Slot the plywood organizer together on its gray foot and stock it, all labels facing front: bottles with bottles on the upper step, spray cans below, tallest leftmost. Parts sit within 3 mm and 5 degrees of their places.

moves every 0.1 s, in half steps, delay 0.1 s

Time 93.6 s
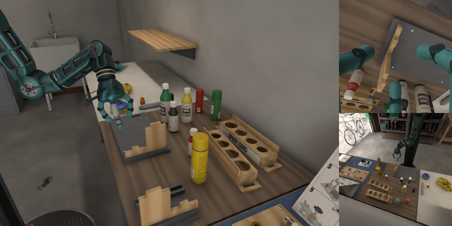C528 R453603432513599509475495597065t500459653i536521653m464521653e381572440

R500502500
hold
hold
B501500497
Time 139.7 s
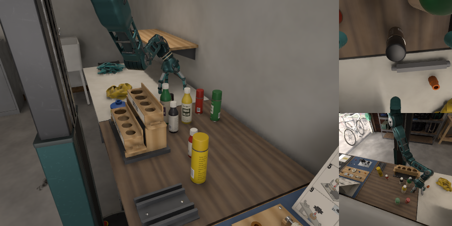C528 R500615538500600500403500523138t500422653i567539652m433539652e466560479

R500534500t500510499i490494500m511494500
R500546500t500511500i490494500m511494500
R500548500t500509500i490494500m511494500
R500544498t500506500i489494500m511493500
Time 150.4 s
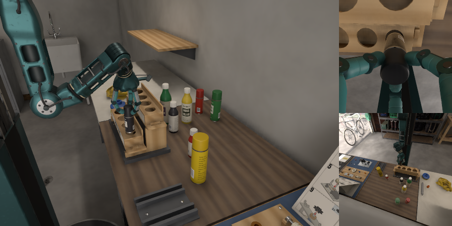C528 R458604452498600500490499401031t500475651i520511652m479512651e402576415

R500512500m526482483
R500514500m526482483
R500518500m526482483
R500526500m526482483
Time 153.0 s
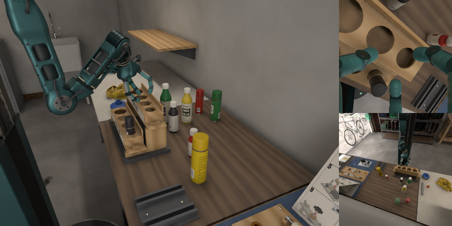C528 R473592473549587511560476424054t500465652i531518652m469518652e412576421

R551474581486422442500
R554476577480422443500
R553480571476422444500
R550486565471424447500
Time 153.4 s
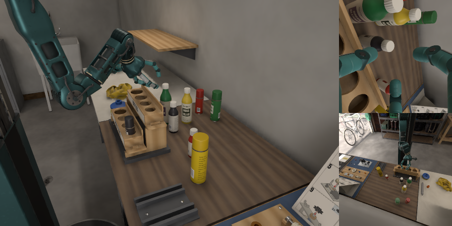C528 R483587489567567533574443465055t500464652i531518652m469518652e416575426

R542494555466426452500
R532500547463430459500
R523504534465440468500
R515504522473454477500
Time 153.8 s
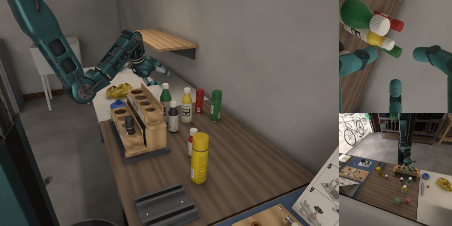C528 R492586501564555554554418519055t500464652i531518652m469518652e423573433

R506504511483470487500
R501502504
R500500500498498498500
R500500500
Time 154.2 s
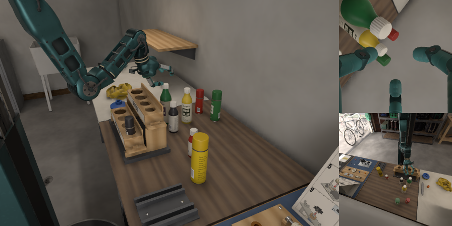C528 R493587503558556559542417537055t500464652i531518652m469518652e425572436

hold
B503500500
B513500500
B527500500
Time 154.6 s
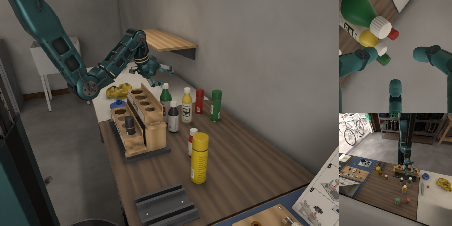C528 R494587503558556559542417537055t500464652i531518652m469518652e426572436

B541500500
B551500500
B557500501
B560500501
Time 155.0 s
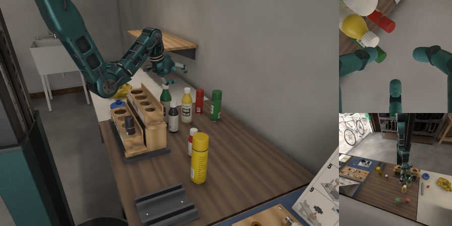C528 R512587508558556559542417537055t500464652i531518652m469518652e441572440

B558500500
B552500500
B544500500
B532500500
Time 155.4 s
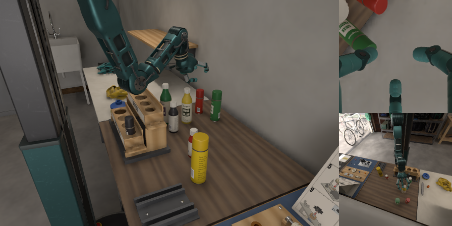C528 R536587515558556559542417538055t500464652i531518652m469518652e465572447

B518500500
hold
hold
hold
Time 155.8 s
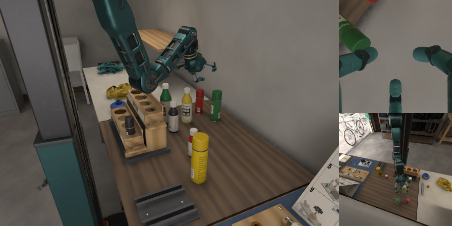C528 R543587518558556559542418538055t500464652i531518652m469518652e474572450

hold
hold
hold
hold
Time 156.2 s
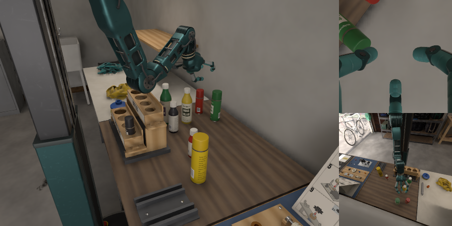C528 R542587517558556559542417537055t500464652i531518652m469518652e474572449

hold
hold
R499506504493486495500t500496500i504502500m496502500
R504516511484470491500
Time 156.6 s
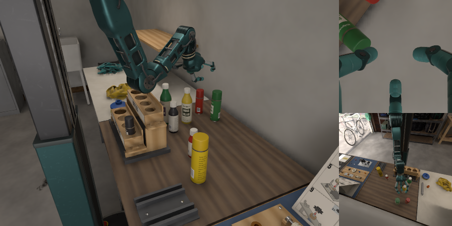C528 R541587517557556560541417539055t500464652i531518652m469518652e474572449

R508522519473454487500
R507524523464442485500
R501522526458432484500
R499520527456424483500
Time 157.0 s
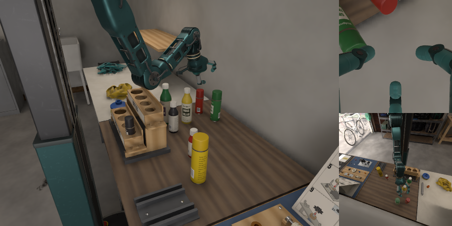C528 R542592522540565565513426566063t500460652i534520652m465520652e478570453

R499518525454422485500
R500518522454422487500
R501518524458422484500
R501520524462420483500
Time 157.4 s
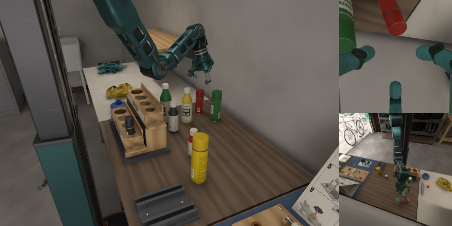C528 R542597527512583555460454579063t500460652i535520652m465520652e485563463

R499520527464418483500
R497518527464418483500
R493518528466418482500
R493516528466420482500
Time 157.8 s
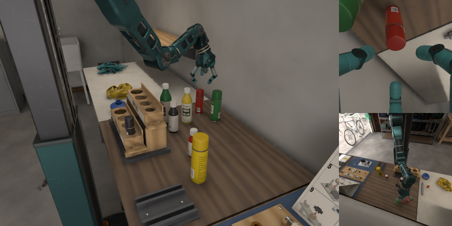C528 R541601532495595531415480548063t500460652i535520652m465520652e488557471

R495516527466424482500
R497518525470432484500
R498526519477450488500
R498530513486468491500
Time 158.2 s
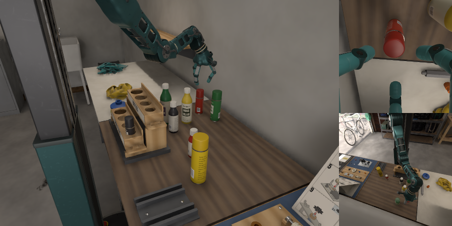C528 R540606537497600505400497498063t500460652i535520652m465520652e487552479

R499520506495484495500
R500508500
hold
hold
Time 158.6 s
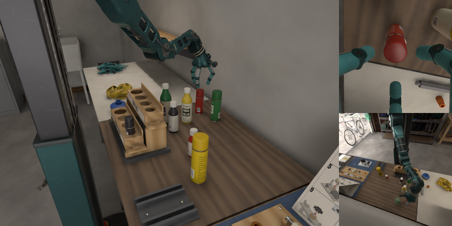C528 R540609538500600500401500488063t500460652i535520652m465520652e487551481

R500516500
R502534500
R502544500500502500500
R502548498
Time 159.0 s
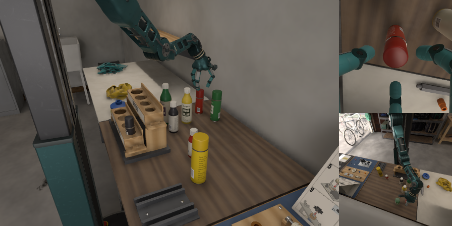C528 R540614538500600500401500488063t500460652i535520652m465520652e487551481

R500542498
R502532500
R500516502
R500504500
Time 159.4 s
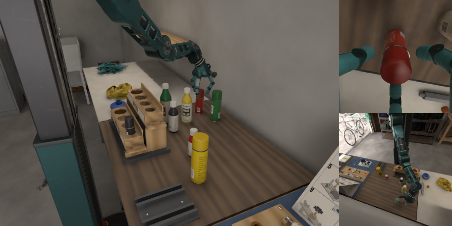C528 R541622538500600500401500489063t500460652i535520652m465520652e488549482

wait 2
Rt500502500i498499500m502499500
Rt500508500i493496500m507496500
Rt500512500i490494500m510494500
Rt500512500i490494500m510494500
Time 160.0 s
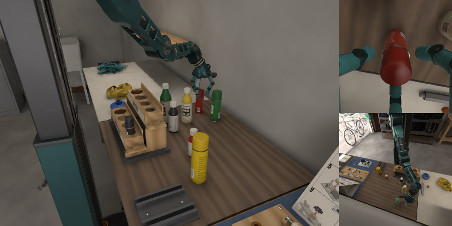C528 R541623538500600500401500489059t500462652i533519652m467519652e488549482

Rt500510500i491495500m510494500
Rt500505499i493496498m508496498
Rt500512495i484491492m517490492
Rt500520490i474485485m526485484
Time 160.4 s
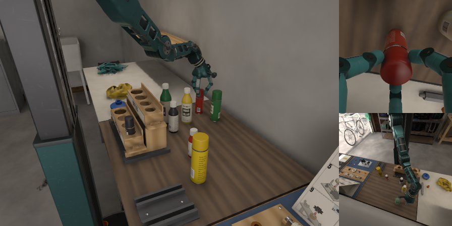C528 R541622538500600500401500489039t500473653i524514653m475514653e488549482

R500496500t500521490i474485485m526485484
R500476500i474485484m526485484
R498454500502504502500t500520490
R488448502514524507500
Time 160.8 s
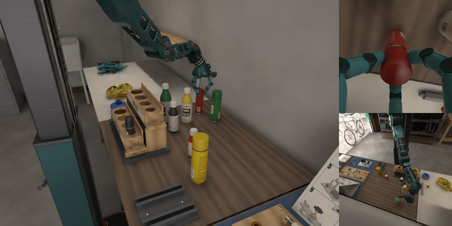C528 R541621538500600500401500489036t500474652i523513652m477513652e488550481

R478454504526546515500
R473470510531560522500
R474482513533568524500
R475490515530570525500
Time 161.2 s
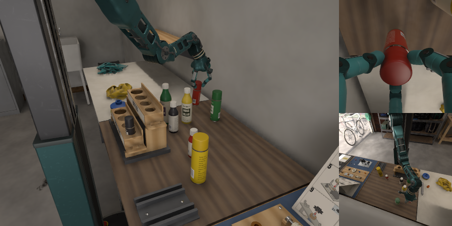C528 R536611540492598518402489518036t500474651i523513651m477513652e486554478

R473490518528570527500
R469490519526570525500
R467490519522572526500
R466488523518572529500
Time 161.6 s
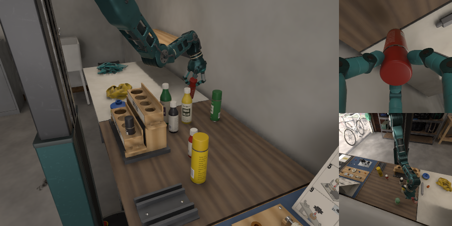C528 R530609544492590544428464560036t500474651i523513651m477513652e485556475

R469486527516574527500
R473486530516574527500
R476486531514574528500
R480484531510574527500
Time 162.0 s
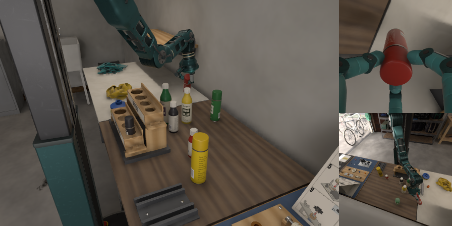C528 R523606550503582557478445581036t500474651i523513651m477513652e483557476

R483484528506574527500
R484484524503570526500
R485486517501566524500
R486490511498552521500
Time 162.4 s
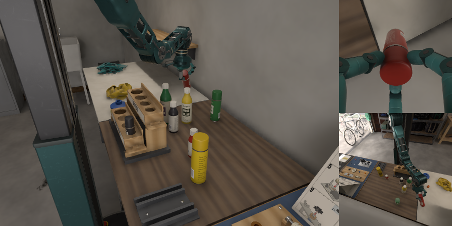C528 R520603556518582555534442574036t500474651i523513651m477513652e483553481

R489494506499536515500
R495496503500518508500
hold
hold
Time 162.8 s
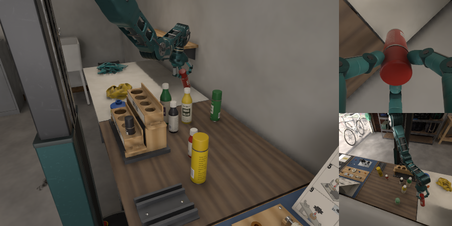C528 R517602558524585548560449561036t500474651i523513651m477513652e483551483

hold
B495500500
B485500500
B474500500
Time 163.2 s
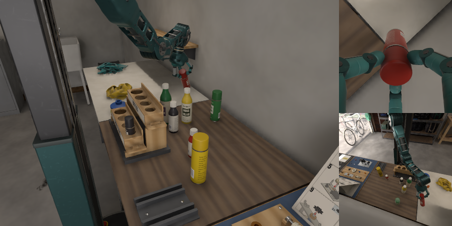C528 R517602558523585548561449561036t500474651i523513651m477513652e482551483

B465500500
Ri474484485m526485485 B456500500
B448500500
B442500500
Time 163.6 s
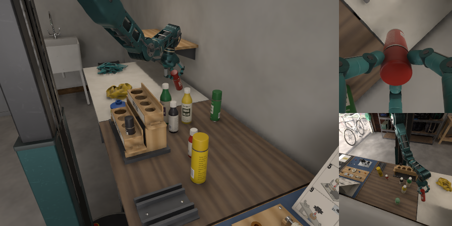C528 R503602554523585548560449561036t500474651i523513651m477513652e468551479

B438500500
B434500500
Ri474484485 B432500500
Ri474484485 B433500500
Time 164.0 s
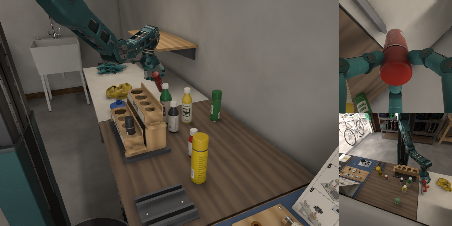C528 R477602546523585548560449561036t500474651i523513651m477513652e442551472

Ri474484485 B436500500
Ri474484485 B440500500
R504500501500502500500i474484485 B445500500
Ri474484485 B452500500
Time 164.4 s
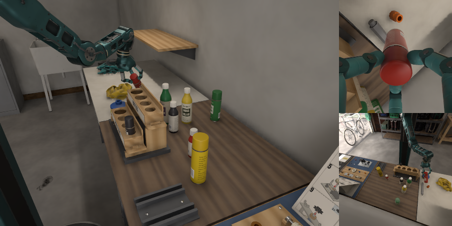C528 R446602537524585548560449561036t500474651i523513651m477513652e409551462

Ri474483485 B460500500
Ri474483485 B469500500
Ri474483485 B480500500
Ri474483484 B491500500
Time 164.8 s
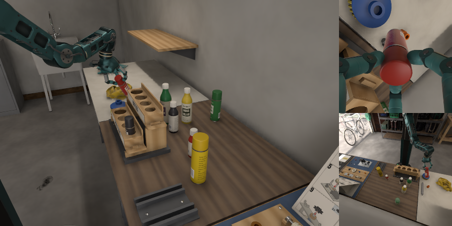C528 R431601533524585548561449561036t500474651i523513651m477513652e398551459

Ri474483484
Ri475483484
Ri475483485
Ri475483485
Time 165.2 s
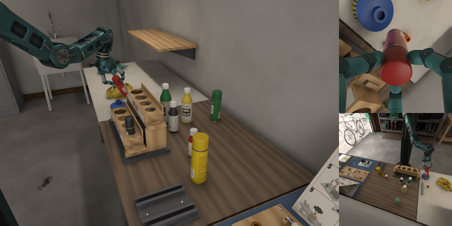C528 R430602533524585547561449561036t500474651i523513651m477513652e395551459

Ri475483485
Ri475483484
Ri475483484
Ri475483485
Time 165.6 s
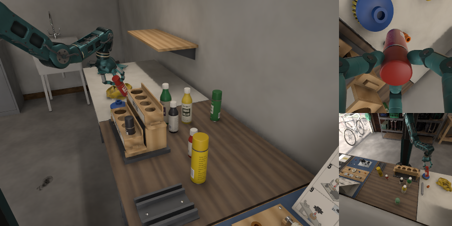C528 R430602533524585548561449561036t500474651i523513651m477513652e395551459

Ri475483485
Ri475483485m526484485
R495498495502512502500i475483484
R492498489504528507500i475483484
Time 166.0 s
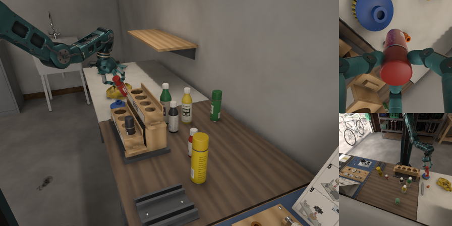C528 R430602533524585547561449561036t500474651i523513651m477513652e395551459

R488496482505546513500i475483485m526484485
R486492472504562520500i475483485m526484485
R480488463503572526500i475483485m526484485
R477482458502576530500i475483484
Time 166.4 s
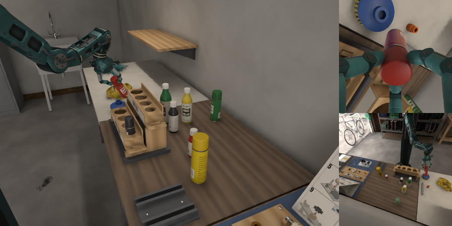C528 R428601529531586540582454536036t500474651i523513651m477513652e393555455

R481478449501578533500i475483484
R490476439499578533500i475483484
R504476428497578533500i475483485m526484485
R520478416494578532500i475483485m526484485
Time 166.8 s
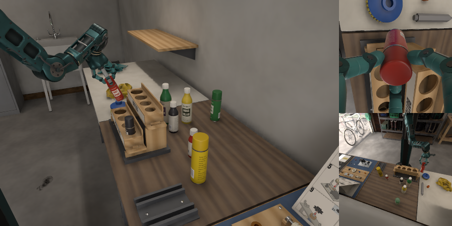C528 R424597518528593523595476482036t500474651i523513651m477513652e392560448

R536478407493580528500i475483485m526484485
R551478400493580526500i475483484
R562480395495580524500i475483484
R570480394496578519500i475482485m526484485
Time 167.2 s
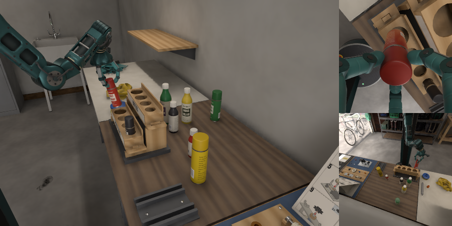C528 R431592497515599506572493430036t500474651i523513651m477513652e396564438

R571484396497574517500i475482485m526484485
R569490400498568513500i475482485m526484485
R553506422500554508500i475482484
R534522448499536506500i475482484
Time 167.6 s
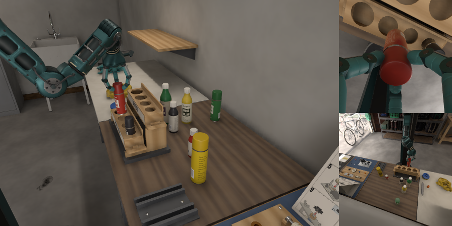C528 R446589474502600500524499403036t500474651i523513651m477513652e402565427

R517520472498518502500i475482484
R504508491i475482485m526484485
Ri475482485m526484485
Ri475482484
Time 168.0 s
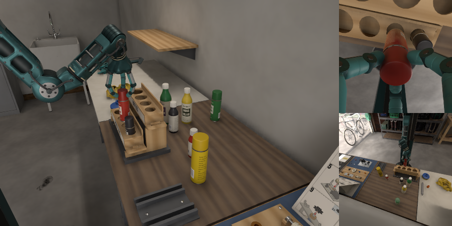C528 R451592467499600499506499400036t500474651i523513651m477513652e401567423

R500500500i475482484
R502512502i475482484
R503526504i475482485m526484485
R503530504i475482485m526484485
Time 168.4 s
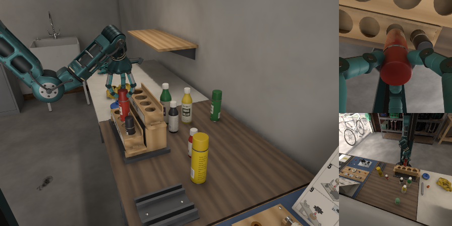C528 R451593467499600499507499400036t500474651i523513651m477513652e401567423

R502524502i475482484
R500518500500500500500i475482484
R500516500i475482484
R500516500i475482485m526484485
